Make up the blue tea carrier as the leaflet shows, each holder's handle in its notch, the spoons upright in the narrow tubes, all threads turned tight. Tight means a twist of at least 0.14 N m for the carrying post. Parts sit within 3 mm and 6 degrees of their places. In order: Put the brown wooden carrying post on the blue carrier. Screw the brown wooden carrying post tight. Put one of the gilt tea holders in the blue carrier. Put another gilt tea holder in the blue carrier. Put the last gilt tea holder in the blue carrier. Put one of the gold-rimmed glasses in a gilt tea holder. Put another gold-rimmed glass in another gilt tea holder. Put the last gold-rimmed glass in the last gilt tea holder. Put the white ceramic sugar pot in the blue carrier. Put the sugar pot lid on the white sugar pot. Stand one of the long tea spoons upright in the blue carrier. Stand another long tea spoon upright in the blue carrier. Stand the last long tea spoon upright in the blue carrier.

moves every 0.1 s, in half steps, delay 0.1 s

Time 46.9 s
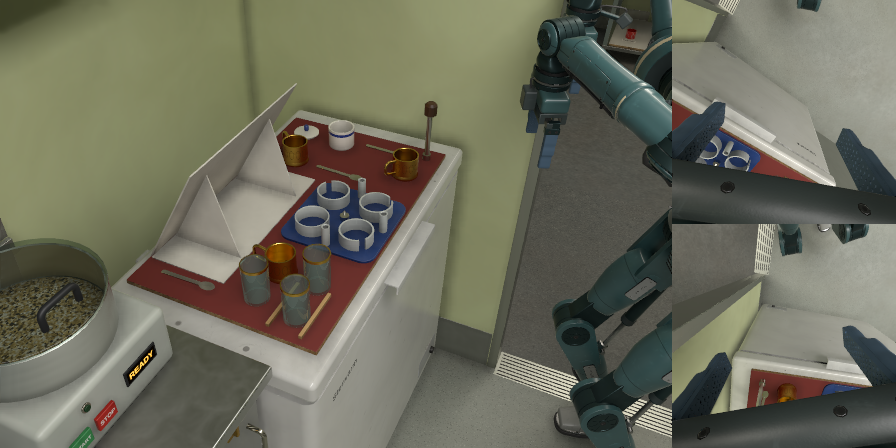C540 R622674580501600500497500400110e673613634 L590673509500600501496501400110e618630440

hold
B501501499
B502503496
B505507493
B508510489
B510514485
B512517481
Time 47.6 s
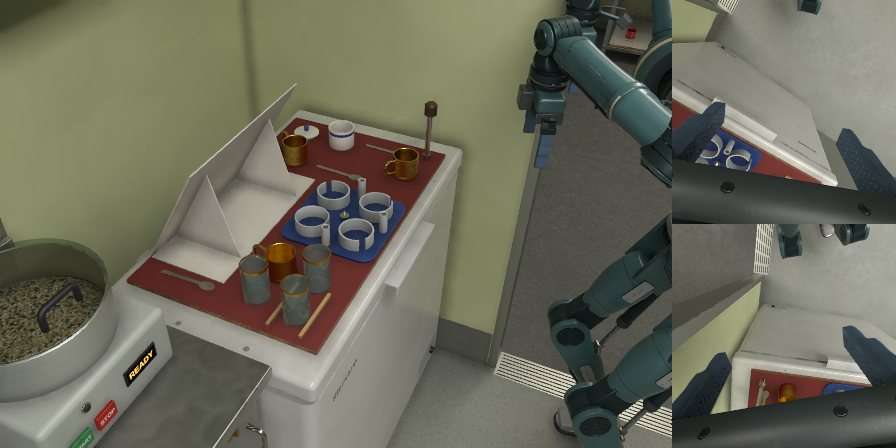C540 R621674579501600500494500400110e673613631 L586673508500600501493501400110e612630438

B515520478
B518522475
B520525472
B521527469
B523529466
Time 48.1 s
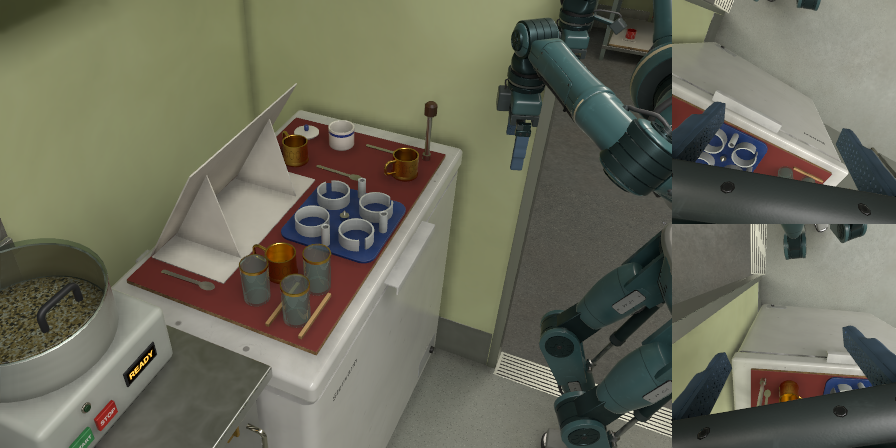C540 R616674574501600500485500401110e673613621 L576673507500600501485501401110e594630435

B525532464
B526534462
B528535461
B529536459
B530537458
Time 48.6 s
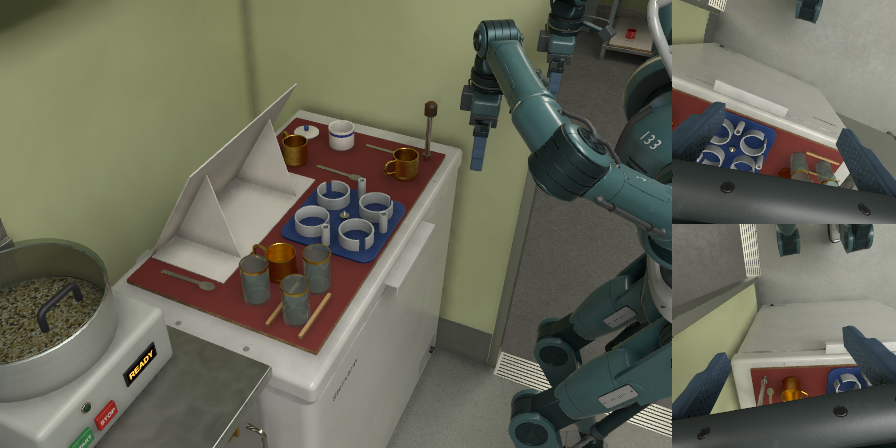C540 R608674567501600500470500405110e671613605 L557673507500600501469501405110e566630433

B530538456
B531538456
B531538456
B531538456
B530538456
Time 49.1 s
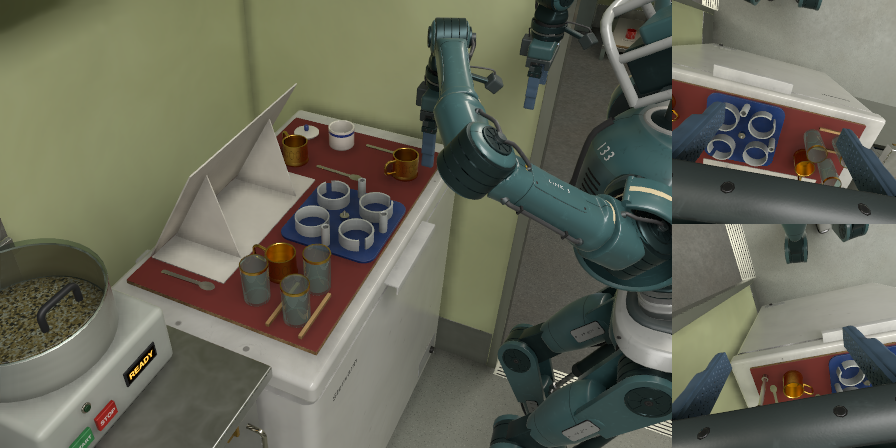C540 R599674561501600500456500410110e666613588 L540673509500600501456501410110e535630435

B530537458
B529537459
B528536460
B527534461
B525532463
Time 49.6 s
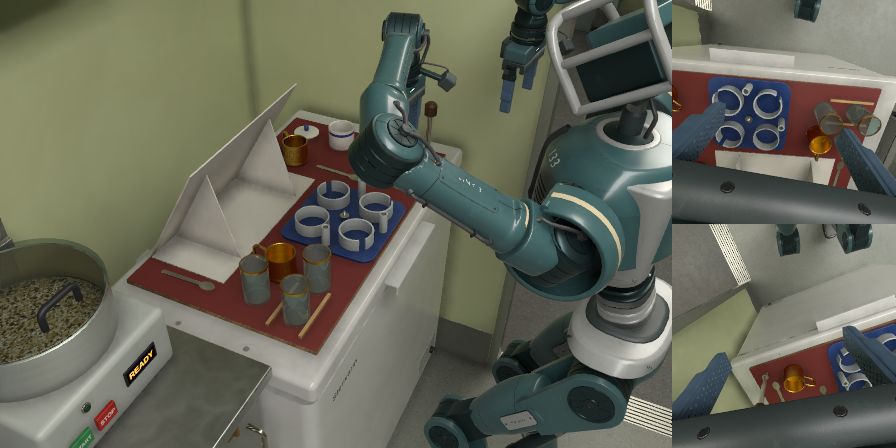C540 R588674557501600500443500418110e659613573 L521673515500600501442501418110e506630442

B524530466
B522528469
B520525471
B517523474
B515520477
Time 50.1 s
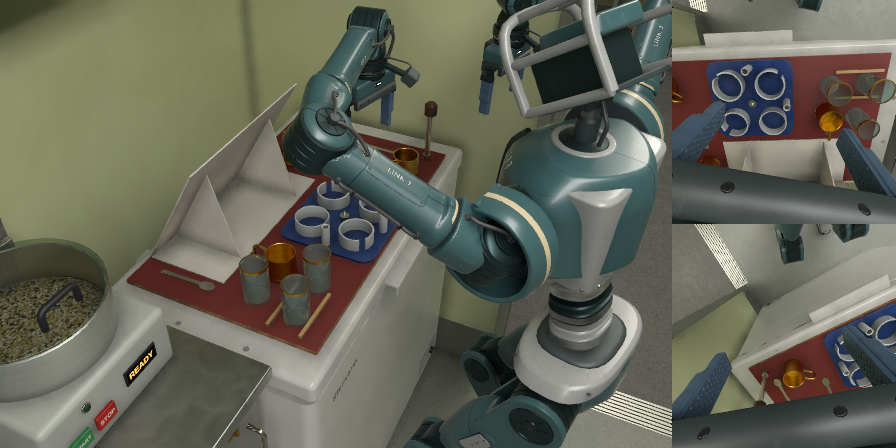C540 R580674555501600500434500425110e653613563 L508673521500600501433501426110e485630450

B513517481
B511514484
B508511488
B506508492
B503504496
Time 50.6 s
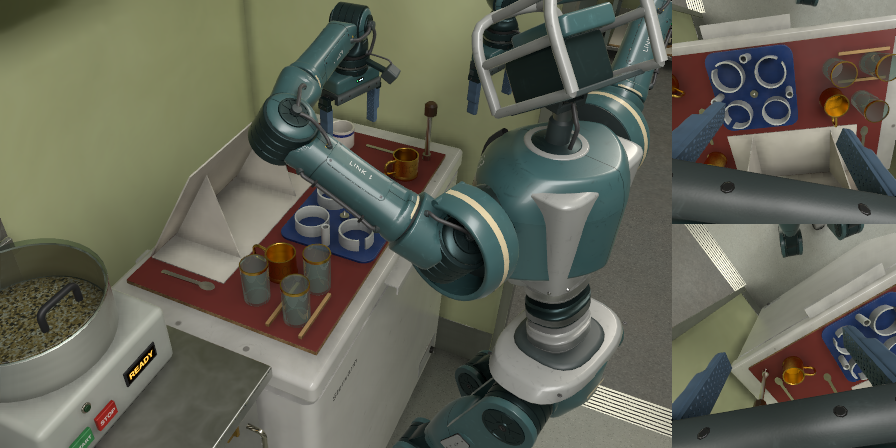C540 R575674554501600500429500429110e649613558 L502673525500600501429501430110e475630455

hold
hold
hold
hold
hold
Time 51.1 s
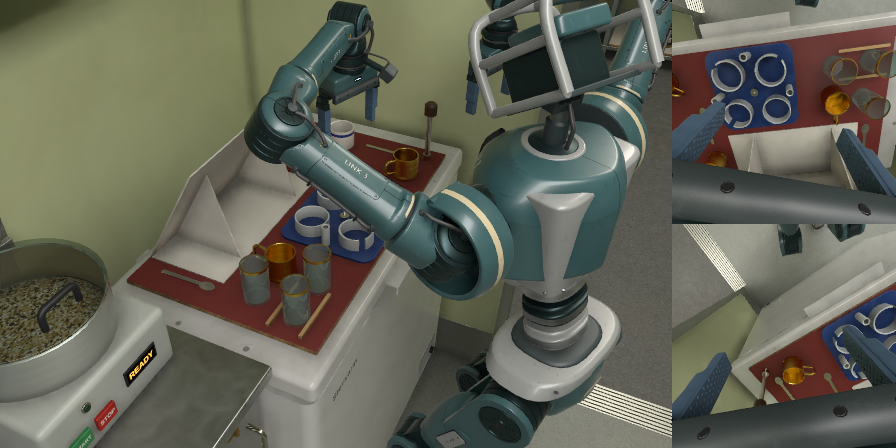C540 R575674554501600500429500430110e649613558 L502673525500600501428501430110e475630455

L491498499501492497500
L479496496502482495500
L458494493504466488500
L442492491506454483500
L433490490506446483500
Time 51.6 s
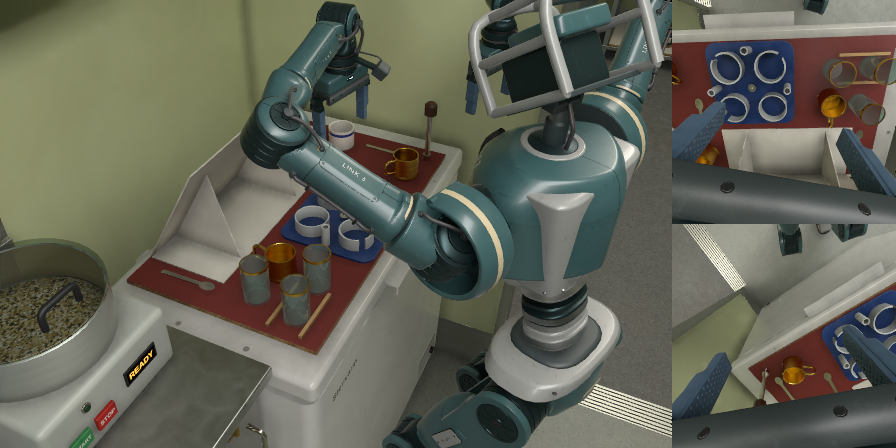C540 R575674554501600500429500430110e649613558 L494672524508600504446508416110e472633450

L431488489505442481500
L431488489505442481500e488512460
L429490490507442480500e490510461
L428488493507442480500
L427488491505442481500
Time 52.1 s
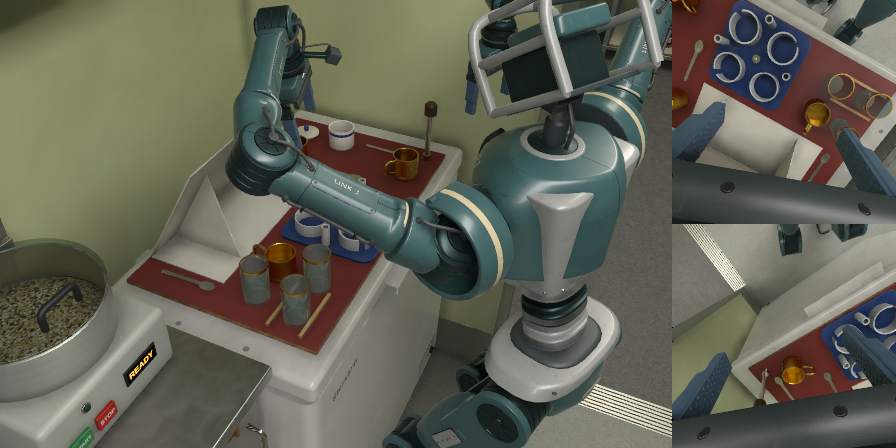C540 R575674554501600500429500430110e649613558 L475668521521596518499518402110e469637440

L430488492504442479500
L430488492504442479500
L427488491504442479500
L425488491504444479500
L425488491504444479500e499504487
